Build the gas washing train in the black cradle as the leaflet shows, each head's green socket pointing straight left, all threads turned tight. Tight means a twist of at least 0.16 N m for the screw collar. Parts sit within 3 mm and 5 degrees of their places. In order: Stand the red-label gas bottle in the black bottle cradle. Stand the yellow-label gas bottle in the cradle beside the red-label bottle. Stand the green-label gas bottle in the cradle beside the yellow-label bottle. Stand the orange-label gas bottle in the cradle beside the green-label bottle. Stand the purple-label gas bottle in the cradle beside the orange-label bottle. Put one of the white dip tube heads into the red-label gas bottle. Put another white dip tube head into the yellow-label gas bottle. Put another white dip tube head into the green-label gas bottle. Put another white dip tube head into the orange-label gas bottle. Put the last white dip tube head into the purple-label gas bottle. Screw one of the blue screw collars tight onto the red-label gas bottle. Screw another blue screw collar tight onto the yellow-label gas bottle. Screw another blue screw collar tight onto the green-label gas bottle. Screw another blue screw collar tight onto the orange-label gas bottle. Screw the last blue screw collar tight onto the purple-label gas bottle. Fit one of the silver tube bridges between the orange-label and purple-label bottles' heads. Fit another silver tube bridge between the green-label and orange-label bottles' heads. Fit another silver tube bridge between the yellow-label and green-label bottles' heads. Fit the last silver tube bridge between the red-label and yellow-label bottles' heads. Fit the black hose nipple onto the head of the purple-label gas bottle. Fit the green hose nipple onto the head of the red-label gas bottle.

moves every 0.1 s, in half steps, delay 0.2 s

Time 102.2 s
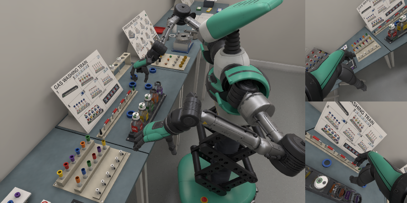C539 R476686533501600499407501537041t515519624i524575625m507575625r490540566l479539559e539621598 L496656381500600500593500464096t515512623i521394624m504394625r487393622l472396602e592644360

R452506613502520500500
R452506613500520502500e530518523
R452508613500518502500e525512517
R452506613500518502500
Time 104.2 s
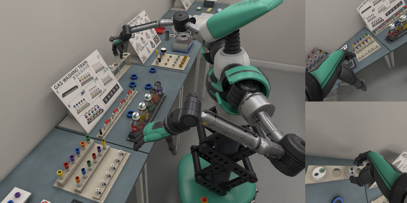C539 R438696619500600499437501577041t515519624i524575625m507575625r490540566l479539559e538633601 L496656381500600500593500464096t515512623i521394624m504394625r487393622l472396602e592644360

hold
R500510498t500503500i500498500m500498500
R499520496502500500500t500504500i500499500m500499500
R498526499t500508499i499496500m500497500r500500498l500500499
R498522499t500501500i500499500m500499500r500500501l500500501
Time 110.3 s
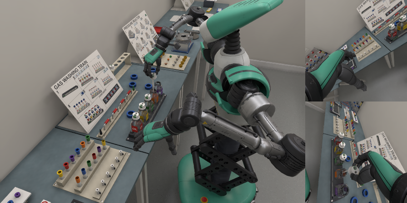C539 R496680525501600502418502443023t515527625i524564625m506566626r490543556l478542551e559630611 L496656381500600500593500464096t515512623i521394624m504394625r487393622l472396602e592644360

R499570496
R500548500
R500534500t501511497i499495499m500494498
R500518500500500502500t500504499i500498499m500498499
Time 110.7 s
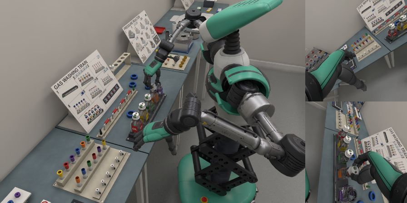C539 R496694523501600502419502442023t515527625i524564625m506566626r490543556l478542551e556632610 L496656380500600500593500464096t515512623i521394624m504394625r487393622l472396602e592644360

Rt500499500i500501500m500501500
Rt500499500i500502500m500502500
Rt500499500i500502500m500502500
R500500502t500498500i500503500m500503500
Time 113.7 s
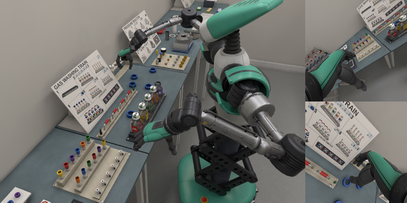C539 R450689572501600500406501534042t515518625i524575625m506575625r490541566l479539560e546629605 L496656381500600500593500464096t515512623i521394624m504394625r487393622l472396602e592644360

R421512588500546502500e435502452
R423512581502544501500
R447524554502532501500
R473536525502520501500
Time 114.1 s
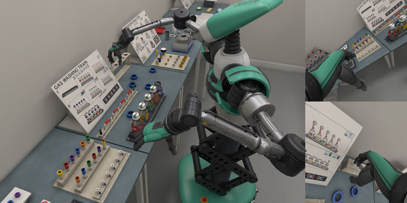C539 R434691590501600499422501562042t515518625i524575625m506575625r490541566l479539560e533629596 L496656381500600500593500464096t515512623i521394624m504394625r487393622l472396602e592644360

R493530506
R498512500
hold
R500500500500500500500
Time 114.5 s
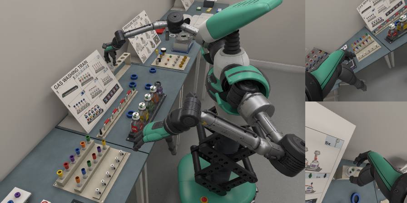C539 R429696595500600500430500572042t515518625i524575625m506575625r490541566l479539560e529631592 L496656381500600500593500464096t515512623i521394624m504394625r487393622l472396602e592644360

hold
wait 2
R502510500t500502500m500499500
R502522500t500507499i499498500m500497499r500500499l500500499
R500528500t500503500i500498500m500498500r500499500l500500499
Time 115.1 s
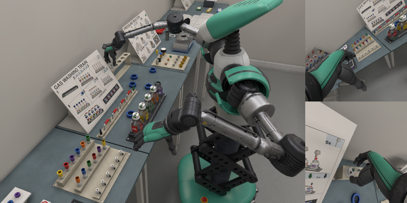C539 R429697595500600500430500572041t515518625i524575625m506575625r490541566l479539560e529632592 L496656381500600500593500464096t515512623i521394624m504394625r487393622l472396602e592644360

R500524500t500503500m500498500
R500512500t501507499i500496500m500496500r500500498l500500499
Rt500499500i500499500m500499500r500501500l500500501
hold
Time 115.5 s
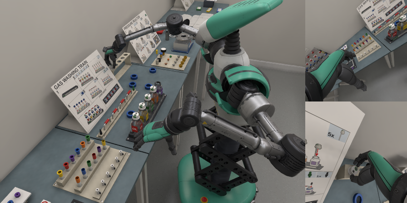C539 R429702595500600500430500572033t515524624i524573625m506572625r490540566l479539559e528633592 L496656381500600500593500464096t515512623i521394624m504394625r487393622l472396602e592644360

Rt499502500i500496500m500496500r500500501
R500500500t500504500
Rm500495500
Rt500503500i500495500m500495500
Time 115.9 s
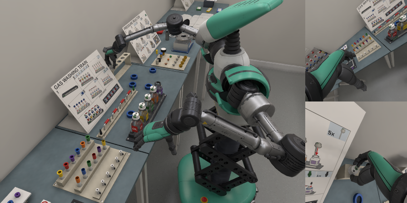C539 R429702595500600500430500572028t515526624i524569625m506568625r490540566l478539560e528633592 L496656381500600500593500464096t515512623i521394624m504394625r487393622l472396602e592644360

Rt500499500m500501500
Rt500501500i499500500m500499500
Rt501507499i499499500m500498499r500500499l501500499
Rt501512497i499497499m500495498r500500497l501500497
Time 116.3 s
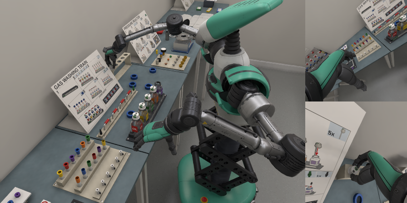C539 R429702595500600500430500572026t515525624i524566626m506567625r490540566l478539560e528633592 L496656380500600500593500464096t515512623i521394624m504394625r487393622l472396602e592644360

Rt501509498i500497499
Rt501509498i500496499r500500497l501500497
Ri500495499r500500497l501501497
Rt500509498
Rm500495499r500500497l500500498
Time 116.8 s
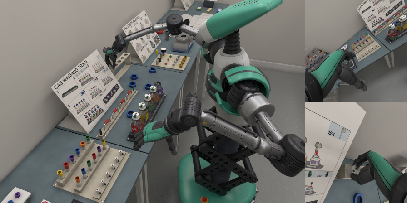C539 R429702595500600500430500572024t515528624i524567625m506566625r490540563l479539556e528634592 L496656381500600500593500464096t515512623i521394624m504394625r487393622l472396602e592644360

R500496500r500501497l500500498
R500474500t501510497l500500498
R500444500m500495498r500501497l500501498
R500412500t501512497i499493498m500493497e506466501
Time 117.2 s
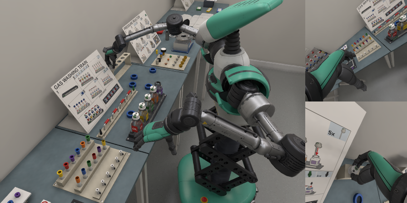C539 R429701595501600500430500572024t515528624i524567626m506566625r490541559l479540553e529633592 L496656381500600500593500464096t515512623i521394624m504394625r487393622l472396602e592644360

R500394500r500501498l500501499e510460500
R501384498500494500500t501513497m500492498l500501499e510458498
R507390494500486500500t501514496i499493498r499501499e518464506
R535420477500470500500r499501499e543474533
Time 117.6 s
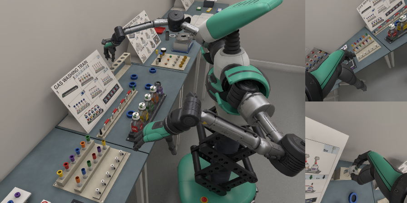C539 R428684595500600500430500571023t515527624i524566625m507566625r490541557l478541552e531626592 L496656381500600500593500464096t515512623i521394624m504394625r487393622l472396602e592644360

R566454457500452500500m499493497e572490558
R589482443500442498500e587506567
R594492438500438498500
R595496433498438499500
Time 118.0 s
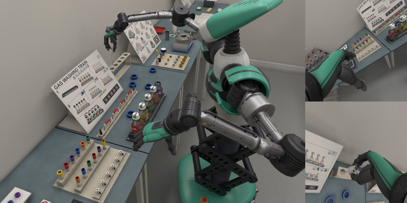C539 R437670589500600501415500553023t515528624i524566625m506565625r490542556l478542551e543623601 L496657380500600500593500464096t515512623i521394624m504394625r487393622l472396602e592644360

R595498433498438499500
R595496433498438499500
R595498433500438498500
R595498433500438498500
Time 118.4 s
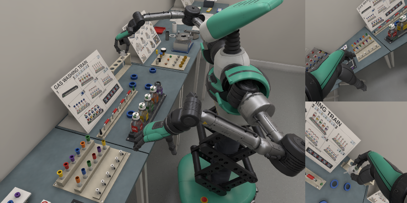C539 R456668576500600500401500513023t515528624i524566625m506565625r490542556l478542551e558630611 L496656381500600500593500464096t515512623i521394624m504394625r487393622l472396602e592644360

R595496433500438498500
R595496433498438499500
R595496433498438499500
R595496435498438499500
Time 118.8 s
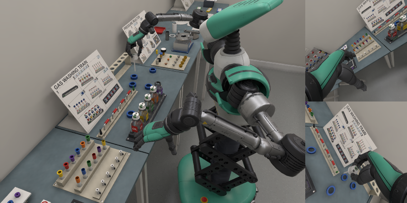C539 R475667563500600501404500471023t515528624i524566625m506565625r490542556l478542551e569636615 L496656381500600500593500464096t515512623i521394624m504394625r487393622l472396602e592644360

R595498435500438498500
R595498433500438498500
R588500437500442498500
R560516458499458496500
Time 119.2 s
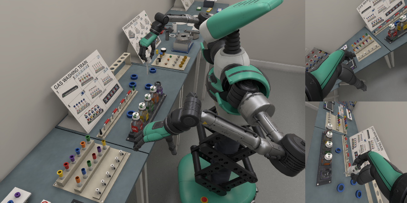C539 R494667550499600501425500434023t515528624i524566625m506565625r490542556l478542551e576640616 L496656381500600500593500464096t515512623i521394624m504394625r487393622l472396602e592644360

R528532481497476497500
R507530494497490497500
hold
hold
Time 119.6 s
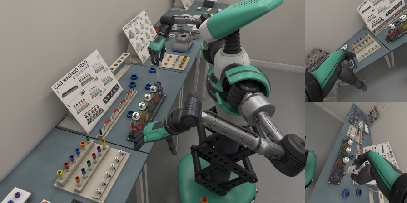C539 R504670543500600500444500417023t515528624i524566625m506565625r490542556l478542551e578642616 L496656380500600500593500464096t515512623i521394624m504394625r487393622l472396602e592644360

hold
hold
R500520502501494504500
R501540504501488506500
R499554502499476504500
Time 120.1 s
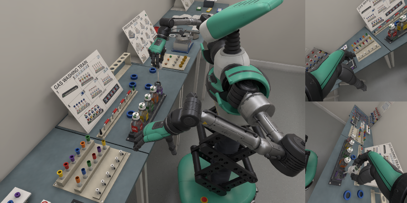C539 R504671543500600500444500417023t515528624i524566625m506565625r490542556l478542551e578642616 L496656380500600500593500464096t515512623i521394624m504394625r487393622l472396602e592644360

R496554499499468502500
R493558498500462500500
R493558496500462500500
R495558497500468500500
